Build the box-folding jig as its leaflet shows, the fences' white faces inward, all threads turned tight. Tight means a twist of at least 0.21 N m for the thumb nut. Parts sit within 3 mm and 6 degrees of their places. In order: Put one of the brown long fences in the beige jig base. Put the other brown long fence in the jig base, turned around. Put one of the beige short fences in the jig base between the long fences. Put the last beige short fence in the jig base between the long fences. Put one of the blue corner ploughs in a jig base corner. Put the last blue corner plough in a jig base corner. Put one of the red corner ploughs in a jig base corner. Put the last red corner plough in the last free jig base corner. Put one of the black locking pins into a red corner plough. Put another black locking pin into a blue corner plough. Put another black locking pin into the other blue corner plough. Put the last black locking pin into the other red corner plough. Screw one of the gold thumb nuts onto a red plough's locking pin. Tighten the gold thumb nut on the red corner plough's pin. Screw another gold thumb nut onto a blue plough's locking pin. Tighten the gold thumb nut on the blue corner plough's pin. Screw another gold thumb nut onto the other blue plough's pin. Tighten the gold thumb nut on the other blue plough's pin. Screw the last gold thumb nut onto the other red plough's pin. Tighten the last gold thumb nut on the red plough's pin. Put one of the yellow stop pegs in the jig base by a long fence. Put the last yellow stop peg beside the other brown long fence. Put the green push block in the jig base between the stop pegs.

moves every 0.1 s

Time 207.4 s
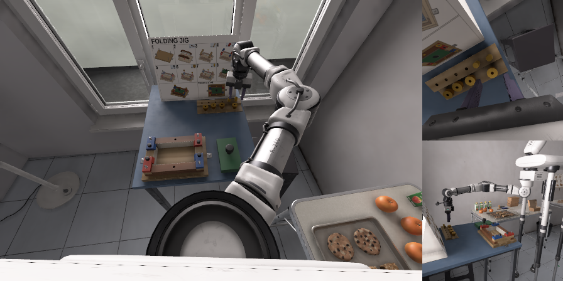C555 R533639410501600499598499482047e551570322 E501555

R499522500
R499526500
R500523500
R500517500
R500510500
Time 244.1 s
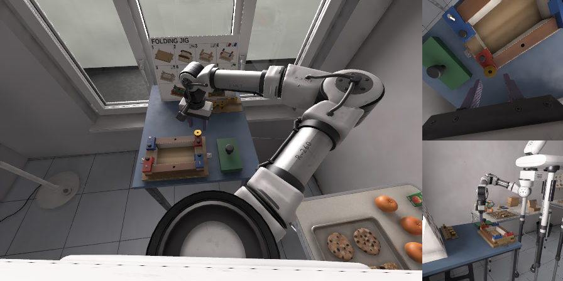C555 R488629358500600502403500522047e562553309 E501555

R503494528500461500500
R503498530500458500500
R503500531501457500500
R504500531501457500500
R504500530501457499500
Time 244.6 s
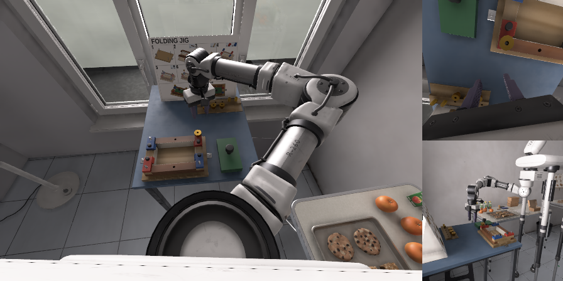C555 R490628374499600500416499446047e559559315 E501555

R503499530501457499500
R503500531501457500500
R504500531500457500500
R504500530500457499500
R503500530501457499500
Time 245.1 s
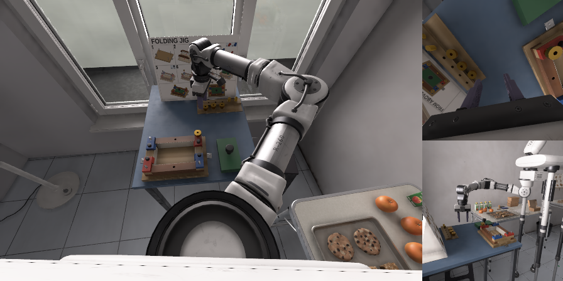C555 R492628391500600499481499402047e551564322 E501555

R504500531501457499500
R504501530501458499500
R503507529501460499500
R503514526501464499500
R502519518501475500500
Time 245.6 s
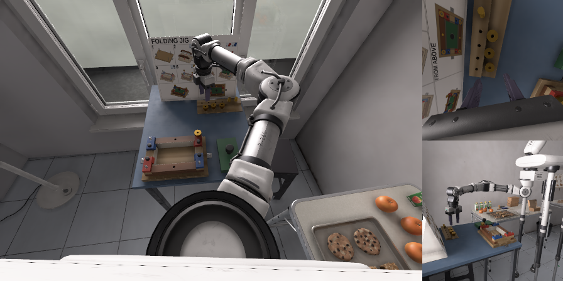C555 R494632406501600499551498414047e540568329 E501555

R501521509501487500500
R501516503501495500500
R500510501
hold
R500501500
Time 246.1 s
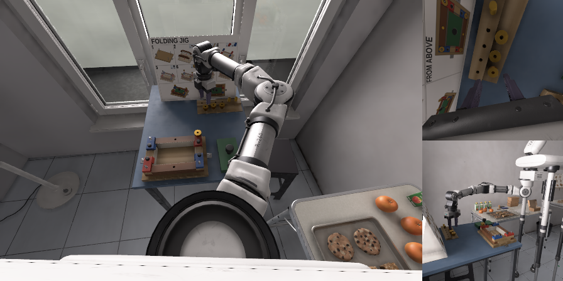C555 R494638407501600500557499418047e539572330 E501555

hold
hold
R501511500
R501522500
R500526499
R500523500
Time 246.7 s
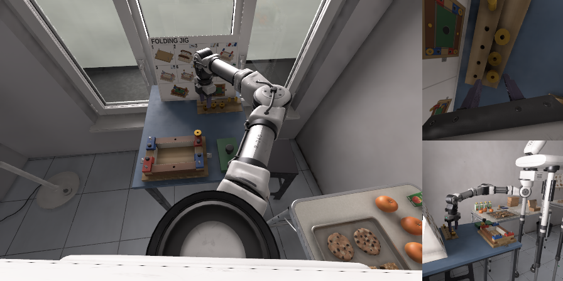C555 R494646407501600500557499418047e539576330 E501555

R500516500
R500510500
R500504500
hold
hold
R500500500500500500467
